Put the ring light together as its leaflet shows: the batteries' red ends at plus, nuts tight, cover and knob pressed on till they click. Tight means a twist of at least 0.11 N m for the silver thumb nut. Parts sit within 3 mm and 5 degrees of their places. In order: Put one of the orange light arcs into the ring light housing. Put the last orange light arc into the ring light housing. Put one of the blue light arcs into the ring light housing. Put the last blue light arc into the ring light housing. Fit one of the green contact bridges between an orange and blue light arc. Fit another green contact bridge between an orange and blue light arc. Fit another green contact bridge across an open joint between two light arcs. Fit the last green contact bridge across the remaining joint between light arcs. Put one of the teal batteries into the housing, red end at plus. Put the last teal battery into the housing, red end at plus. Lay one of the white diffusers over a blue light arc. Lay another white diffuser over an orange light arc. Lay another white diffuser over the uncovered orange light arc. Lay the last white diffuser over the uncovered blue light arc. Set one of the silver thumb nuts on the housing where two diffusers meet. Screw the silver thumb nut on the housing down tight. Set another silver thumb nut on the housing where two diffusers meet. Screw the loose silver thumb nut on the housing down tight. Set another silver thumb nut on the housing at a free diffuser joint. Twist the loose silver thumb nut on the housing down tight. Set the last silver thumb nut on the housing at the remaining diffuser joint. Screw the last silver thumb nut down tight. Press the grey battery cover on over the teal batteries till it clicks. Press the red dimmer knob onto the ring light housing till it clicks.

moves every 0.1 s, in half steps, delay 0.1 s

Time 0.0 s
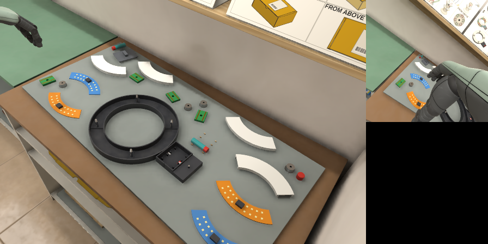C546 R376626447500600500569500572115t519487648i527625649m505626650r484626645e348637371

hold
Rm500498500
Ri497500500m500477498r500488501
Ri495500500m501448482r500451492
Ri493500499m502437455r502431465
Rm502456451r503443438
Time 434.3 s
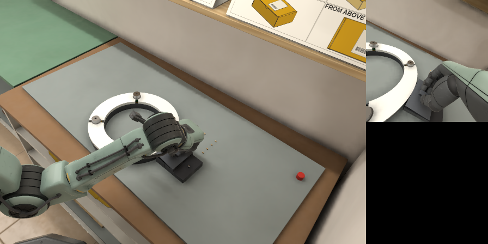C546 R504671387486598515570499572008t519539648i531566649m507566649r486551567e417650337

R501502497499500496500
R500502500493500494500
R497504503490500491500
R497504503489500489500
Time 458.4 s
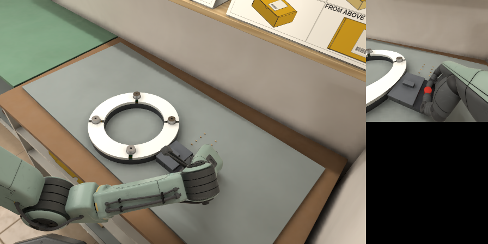C546 R513679377465588532569500573006t520537628i524573631m508554576r486551567e432652331

hold
R500504500
R500508500
R500512500
R500516500t503514494
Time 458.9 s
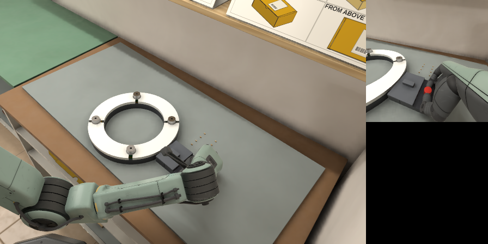C546 R513680377466588532569500573007t521537628i524573631m508554576r486551567e432652331

R498522501
R498526501
R498528501
R498530501
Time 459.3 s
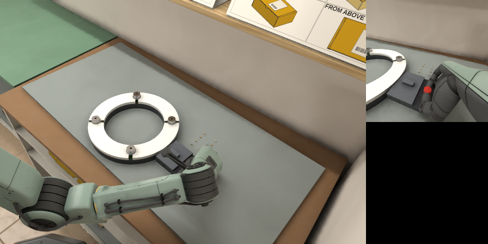C546 R513680377466588533568499573007t523537628i524573630m508554576r486551567e432652331

R498532501
hold
R496530501
R496528501
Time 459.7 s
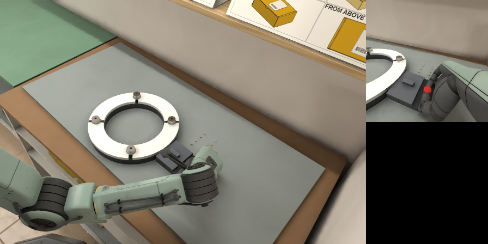C546 R514680377467588532568499573007t524537628i524572630m508554576r486551567e432652331

R496520501
R496512501
R496506501
R496502501
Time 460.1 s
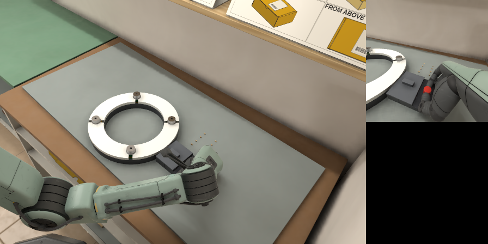C546 R514680377466588532569500573007t524537628i524572630m508554576r486551567e432652331

R496498501
hold
R498498501
hold
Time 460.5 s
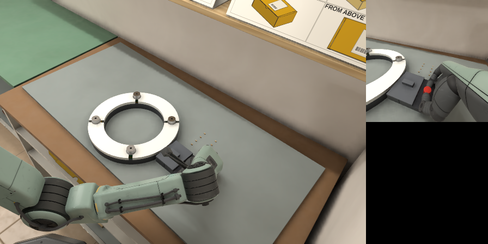C546 R514680377466588532569500572007t523537628i524572630m508554576r486551567e432652331

hold
Rt501508497i502492496
Rt501500500i500499500
Rt500499500i500501500
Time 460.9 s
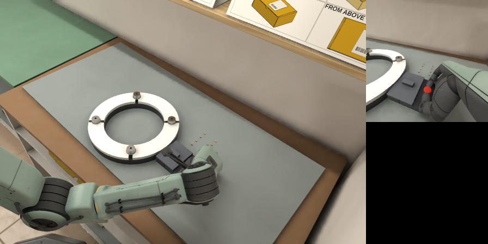C546 R513680377466588532569500573007t523537628i524573631m508554576r486551567e432652331

R498498501t500499500
Rt500499500i500501500
Rt500499500
Rt500495499i499505499m500500501r500500501
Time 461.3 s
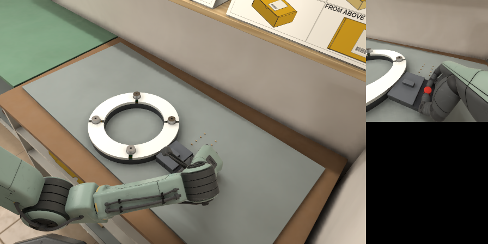C546 R513680377465588532569500573010t523535629i524575631m508554576r486551567e432652331

Rt500493500i499508499m500499506r500498505
Rt499496500i499506499m500498509r500499506
Rt499500500i500502500m500498509r500499506
R500496500t500502500m500500507r500499506
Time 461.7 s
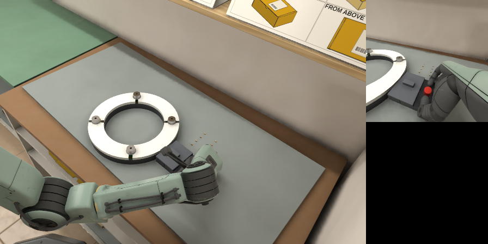C546 R513680377465588532569500573018t522530628i523582630m508552585r486550574e432652331

R500486500t500502500r500499505
R500464500m500501503r500499504
R500434500
R500418500
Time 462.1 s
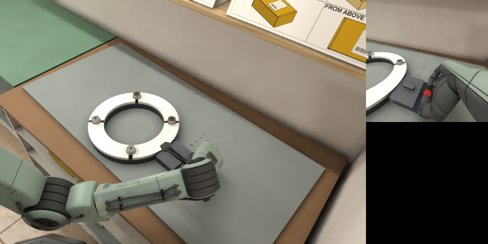C546 R513671377466588532569500573016t522531629i523581630m508552589r487549579e434651332

R500414500
R500428500
R500454500
R500478500
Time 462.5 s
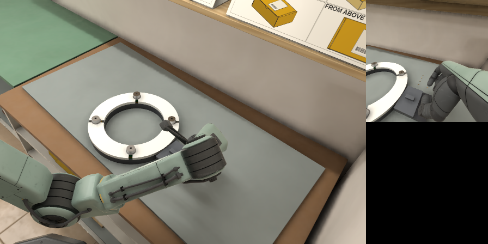C546 R513657377466588532569500572016t522532628i523581630m508552590r487548579e438648332

hold
hold
hold
hold
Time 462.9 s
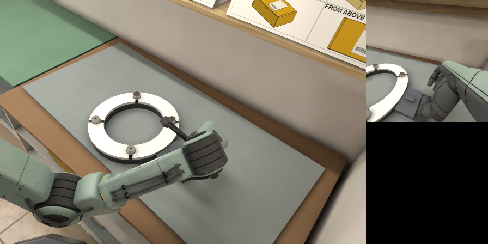C546 R513655377465588532569500573016t522532628i523581630m508552590r487548579e440648332

hold
hold
hold
hold
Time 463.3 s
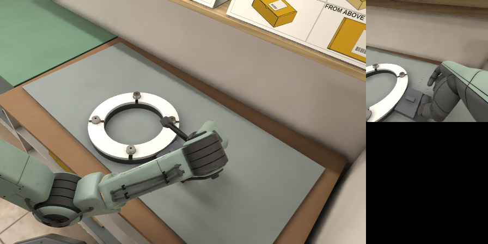C546 R513655377465588532569500573016t522532628i523581630m508552590r487548579e440648332

hold
hold
hold
hold
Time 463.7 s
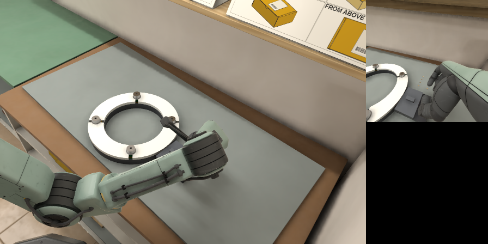C546 R513655377465588532569500573016t522532628i523581630m508552590r487548579e440648332

done
